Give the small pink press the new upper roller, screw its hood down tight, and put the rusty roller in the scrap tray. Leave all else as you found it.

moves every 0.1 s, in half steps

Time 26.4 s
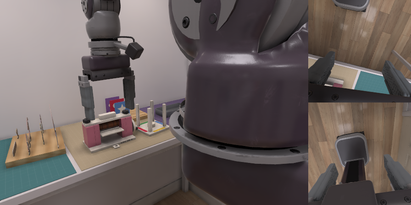C516 R537542398500600500576500565094e565426374 L471540362500600499425500434094e494427327

R501498498 L501498498
B502498501
B507493505
B514486509
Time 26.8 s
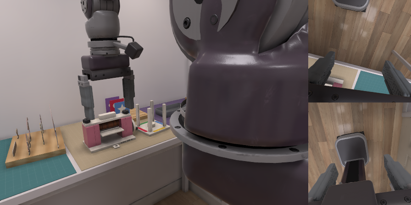C516 R536541399500600500575499566094e565426375 L470540363500600499425500433094e494427329

B521479513
B527473517
B533467521
B538463524
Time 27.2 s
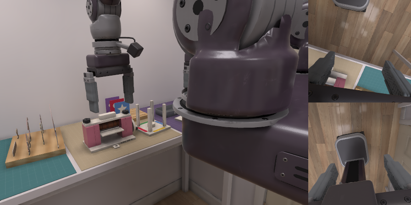C516 R532542417500600500571500570094e563426392 L469540377500600499429500429094e494427341

B542460527
B545457529
B547454530
R502500501 B548453531
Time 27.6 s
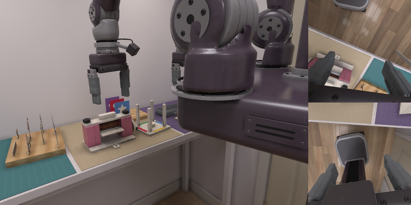C516 R524542442500600500565500576094e557426419 L464540396501600499436500423094e493427363

B548454531
B547455529
B545457528
B541460526
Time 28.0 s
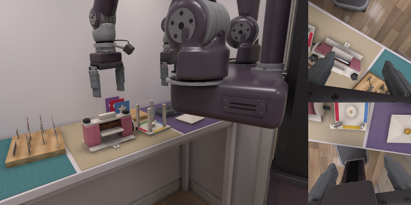C516 R514542467500600500558500582094e548426447 L458540416501600499443499418094e490427385

B537464523
B531469520
B525475517
B519481513
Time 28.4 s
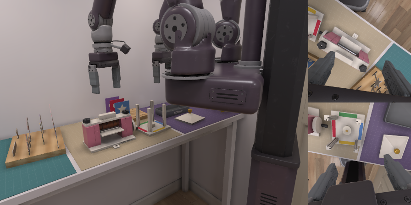C516 R506542482500600500553500585094e541425466 L454540428501600499448499415094e487427400

B513488508
B506494504
hold
hold
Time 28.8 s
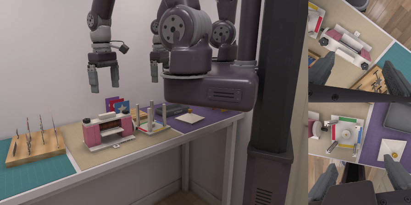C516 R504542485500600500552500586094e539425470 L453540430501600499449500414094e486427404

hold
hold
hold
R492504494500516500497 L495504502500518500497
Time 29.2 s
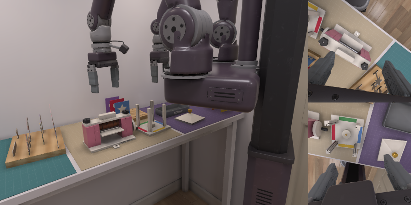C516 R504542485500600500553500585093e539426470 L452540430501600499447500415094e485427404

R481510485500536500489 L491510500500538500488
R466516475500558500500 L482520500500562500500
R454522467500578500490 L474526502502586501491
R447526463499590502500 L471530503500598500500
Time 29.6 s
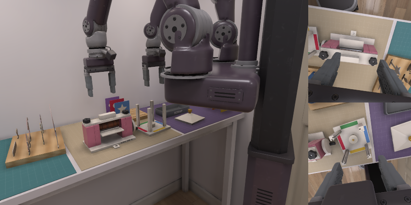C516 R495547479501600500587499549073e532429469 L447545431501600500411501454073e481430406

R444528461501596503491 L469532504499604502491
R444530461499598502500 L469532504501606503500
R444530461499600502491 L469530504502606501491
R442528460499600502500 L469530504500606500500
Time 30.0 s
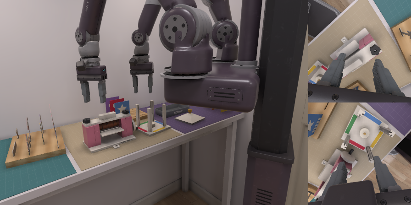C516 R482554471501600500597499475055e520436466 L440552432501600499406501533055e473437409

R442528460499598502491 L469532504501606503491
R444528461499598502500 L470532505501606503500
R446528462501596503494 L471530503501604503494
R453524466501586503500 L474526502501592503500
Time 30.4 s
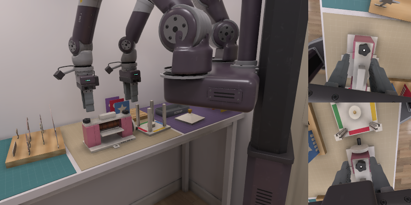C516 R470560463501600501555500417040e510444461 L433560433501600500457500591040e467444411

R460520472499570502500 L478520502499576502500
R474512481499546502500 L486512504499552502500
R487506491499526502500 L494506503502528501500
R496500495499512502500 L500502500502512501500
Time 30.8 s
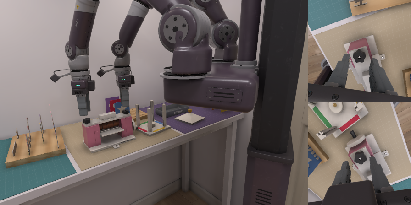C516 R464563459501600500527500404040e505449459 L430563433500600500490500600040e464448412

R501498498499502502497 L503500499500502500497
R503498499500500500497 L503498499500500500497
R502498501500500500500
hold
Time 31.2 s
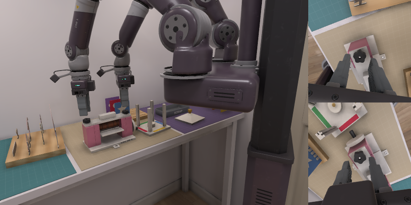C516 R464563459500600500526500404037e505449459 L430563433501600500491500600037e464448412

L502498501
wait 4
R504498500 L504496500
hold
R504498500
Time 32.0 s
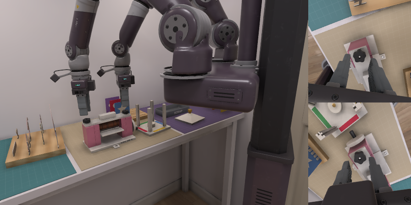C516 R464563459500600500526500404037e506449459 L430563433500600500491500600037e464448412

hold
hold
R503516499 L503516499
R502534501 L504532500
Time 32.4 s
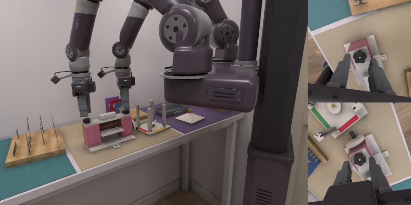C516 R465565459500600500526500404037e505450459 L430565433501600500491500600037e463449412

R502540501 L504538502499500502500
R502534501 L504534502
R502518501501500503500 L504518500
R503504499 L503504499
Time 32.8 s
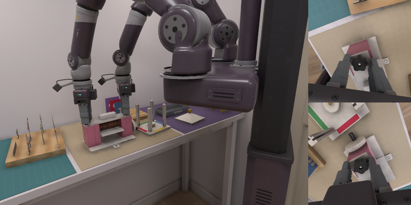C516 R464572459500600500526500404037e502455459 L430571433500600500491500600037e461454414

hold
hold
R502498501500500500463 L502498501500500500463
hold
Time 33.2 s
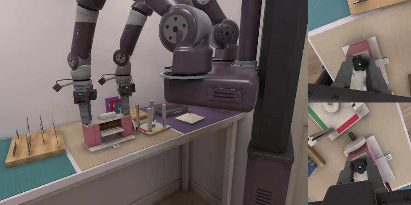C516 R465572459500600500526500404028e502455459 L430571433500600500491500600028e461454414

hold
hold
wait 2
R502498501500450500500 L502498501500450500500
R502498501500400500500 L502498501502400501500
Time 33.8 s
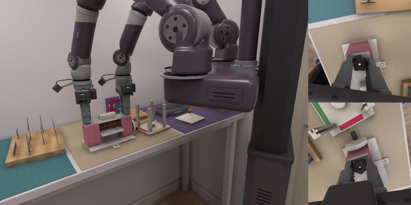C516 R465572459500600500551500414027e502455459 L430571433500600499465500594028e461454414

R502498501500384500500 L502498501502384501500
R502498501500384500500 L502498501502384501500
R502498501500384500500 L503498499502384501500
R502498501502382501500 L503498499502382501500
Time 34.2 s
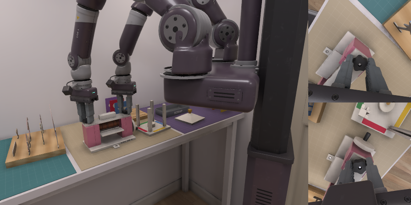C516 R464572459500600500599500485027e502455459 L430571433500600499405500532028e461454415

R502498501502382501500 L503498499502382501500
R502498501500384500500 L503498499502384501500
R502498501500384500500 L503498499502384501500
R502498501500382500500 L503498499502384501500
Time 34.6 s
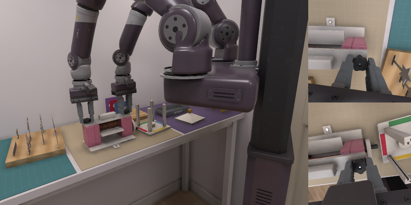C516 R464571459500600500573500568027e502455459 L430571433500600499416500446028e461454414

R502498501499382502500 L504498500502384501500
R502498501499384502500 L504498500502382501500
R502498501499384502500 L504498500503382499500
R502498501499384502500 L504498500503384499500
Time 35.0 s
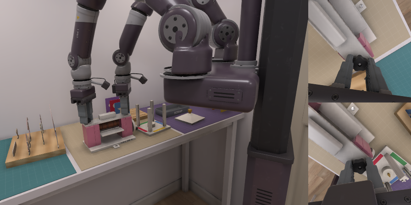C516 R464571459500600500493500600027e502455459 L430571433499600499490499400028e461454414

R502498501499384502500 L504498500503384499500
R502498501500382500500 L504498500503384499500
R502498501500382500500 L504498500503382499500
R502498501499384502500 L504498500503382499500
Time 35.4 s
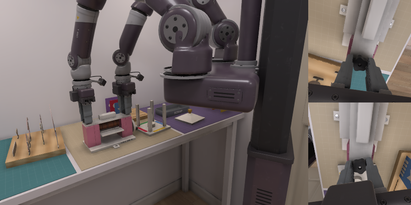C516 R464571459500600500417500556027e502455459 L430571433500600499572499430028e461454414

R502498501499384502500 L504498502504384500500
R502498501500384500500 L504498502502384501500
R502498501502384501500 L504498502502382501500
R502498501502382501500 L504498502502382501500
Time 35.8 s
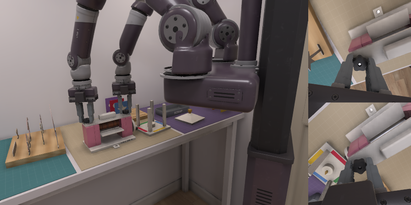C516 R464571459500600500404500471027e502455459 L430571433500600499599500512028e461454414

R502498501500382500500 L504498502502384501500
R502498501500392500500 L504498502502392501500
R502498501500434500500 L504498502502432501500
R502498501500476500511 L502498501500476500510
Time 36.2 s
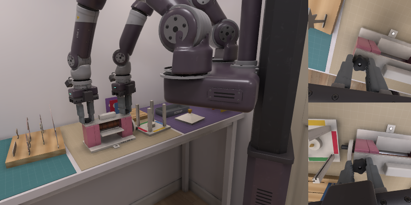C516 R465571459500600500440500420027e502455459 L430571433500600500573500569030e461454414

hold
hold
L502498501502502501500
R503500499500510500500 L503498499502510501500
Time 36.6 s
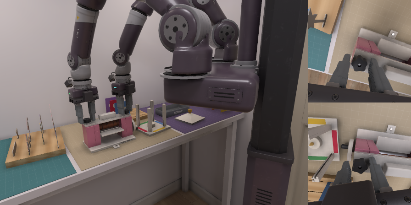C516 R464571459500600500440500420038e502455459 L430571433500600500573500568038e461454414

R503500499500550500500 L503498499500550500500
R502498501500594500500 L502498501499594502500
R502498501500614500500 L502498501499612502500
R502498501500616500500 L504496502499616502500
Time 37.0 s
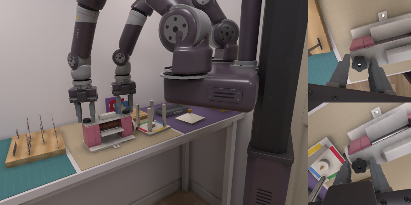C516 R464571459500600500402500478038e502455459 L430571433500600500600500505038e462454414

R504498500500616500500 L502496501500616500500
R504498500500616500500 L503498499498616499500
R503498499500616500500 L503500499499618502500
R502498501500616500500e502502501 L503500499499618502500e494498503
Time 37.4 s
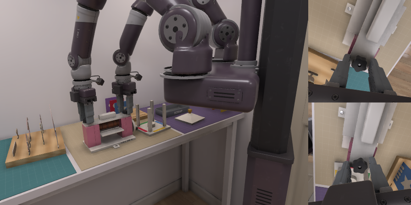C516 R464571459500600500422500562038e502455459 L430571433500600500566500425038e462454414

R502498501500616500500 L503498499498616499500
R503500499500618500500 L502498501498616499500
R503500499500618500500 L502498501499616502500
R502498501500616500500 L503498499499616502500
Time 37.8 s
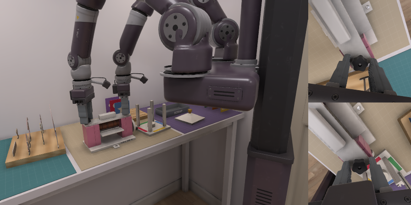C516 R465572459500600500500500600038e502455459 L430571433500600500483500401038e461453414

R502496501500616500500 L503498499500616500500
R503498499500616500500 L503498499500616500500
R501498498499616502500 L503498499499618502500
R503498499499616502500 L503498499497618501500
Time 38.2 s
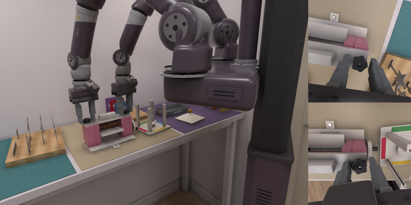C516 R464571459500600500578500563038e502455459 L430571433500600500412500452038e461453414

R502498501500618500500 L504498502497616501500
R502498501500618500500 L502498501499616502500
R503498499500616500500 L502498501499616502500
R503500499500616500500 L503498499500616500500
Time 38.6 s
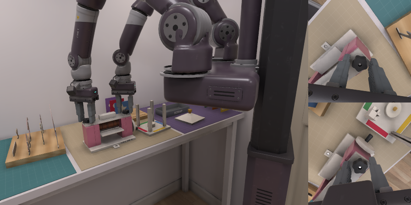C516 R464571459500600500598500478038e502455459 L430571433500600500408500538038e461454414

R502500501499616502500 L503498499500616500500
R502498501499616502500 L502498501499616502500
R503498499500616500500 L502498501499616502500
R503498499500608500500 L502498501499608502500
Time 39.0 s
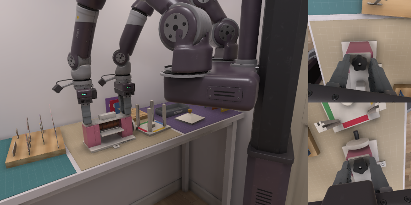C516 R464571459500600500545500411038e502455459 L430571433500600500471500596038e461454414

R503498499500568500500 L503498499499568502500
R502498501500524500462 L503496499500524500462
hold
L500498500
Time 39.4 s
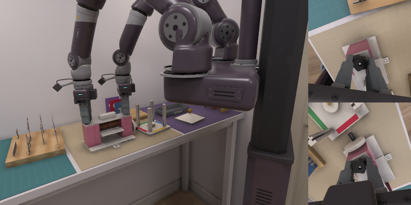C516 R464571459500600500526500403028e502455459 L431571433500600500491500600027e461454414

hold
R502498501500490500500 L500498500500490500500
R502498501500448500500 L500498500500450500500
R502498501500406500500 L500498500500406500500
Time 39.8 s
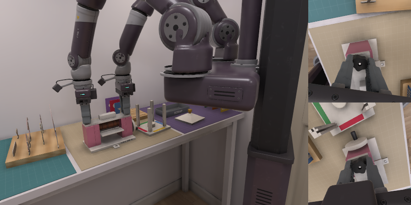C516 R464571459500600500551500414028e502455459 L431571433500600500466500594027e461454414

R502498501500386500500 L500498500500386500500
R504498502500382500500 L501498498500382500500
R504498502500382500500 L501498498502380501500
R502498501500382500500 L503498499503380499500
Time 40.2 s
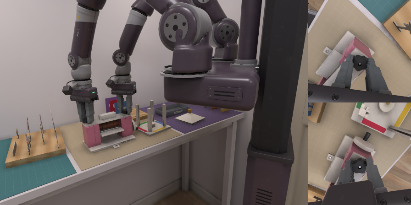C516 R464571459500600500599500485028e502455459 L430571433500600500405500532027e461454414

R502498501499382502500 L503498499501382498500
R502498501499382502500 L503498499500382500500
R502498501502382501500 L504498497501382498500
R502498501502380501500 L504498497501382498500
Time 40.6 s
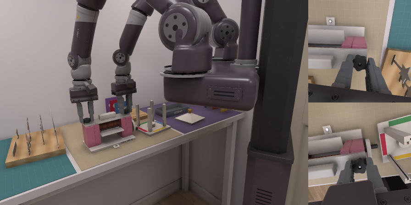C516 R465571459500600500573500568028e502455459 L430571433499600500416499445027e461454414

R502498501500382500500 L505498498501384498500
R502498501500384500500 L505498498503384499500
R502498501499384502500 L505498498503382499500
R502498501499382502500 L504498500503382499500
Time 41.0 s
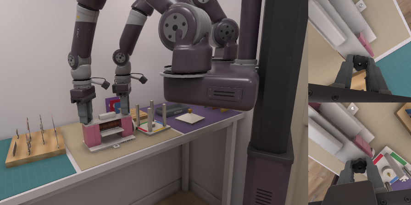C516 R465571459500600500493500600028e502455459 L430571433499600499491499400027e462454414

R502498501500382500500 L504498500504384497500
R502498501500384500500 L506498501504384497500
R502498501500384500500 L506498501503384499500
R502498501500382500500 L506498501502384501500
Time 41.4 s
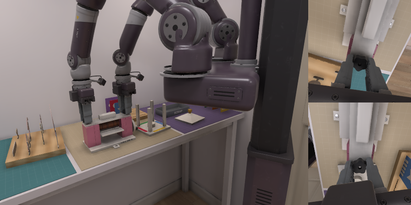C516 R465571459500600500417500556028e502455459 L430571433500600499571499430027e461454414

R502498501500382500500 L505498503502382501500
R502498501500384500500 L505498503502382501500
R502498501500384500500 L504498502502384501500
R502498501500384500500 L504498502504384502500
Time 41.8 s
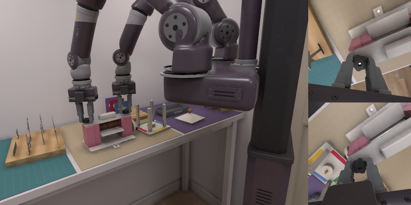C516 R464571459500600500404500471028e502455459 L430571433500600499599500512027e461454414

R502498501500382500500 L504498502504382502500
R502498501500390500500 L504498502502392501500
R502498501500434500500 L503498504500434500500
R502498501500478500500 L501498503500476500500
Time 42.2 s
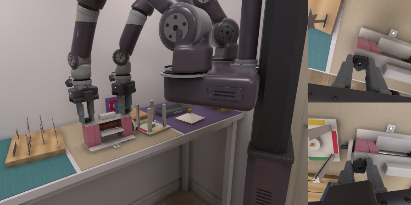C516 R464571459500600500440500420028e502455459 L430571433500600500573501569027e462454414

hold
hold
R502498501500500500510 L502498501500502500511
hold
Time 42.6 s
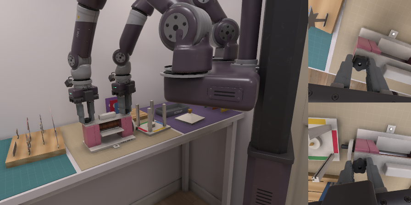C516 R464571459500600500441500419037e502455459 L430571433500600499572501569038e462454414

hold
hold
R504498500500508500500 L502498501500508500500
R504498500500550500500 L502498501500550500500
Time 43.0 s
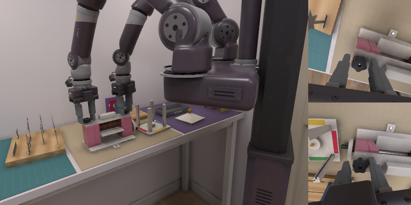C516 R464571459500600500434500424038e502455459 L430571433500600499578500563038e462454414

R503498499500594500500 L504498500500594500500
R503500499500612500500 L503498499500612500500
R503500499500616500500 L502498501500616500500
R502498501500618500500 L502498501499618502500
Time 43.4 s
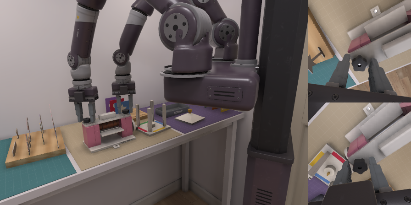C516 R464571459500600500400500500038e502455459 L430571433500600500599500483038e462454414

R502498501500618500500 L503498499499618502500
R503498499500616500500 L503498499500616500500
R503498499500616500500 L503498499500616500500
R502498501500616500500 L503498499499616502500
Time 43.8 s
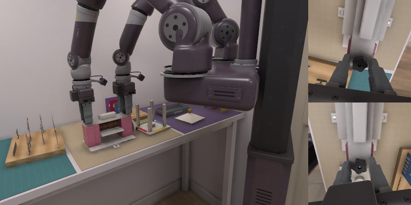C516 R464571459500600500437500578038e502455459 L430571433500600500548500412038e462454414

R502498501500616500500 L502498501497616501500
R503498499500616500500 L502498501497616501500
R503498499500618500500 L502498501500616500500
R503498499499618502500 L503498499500618500500
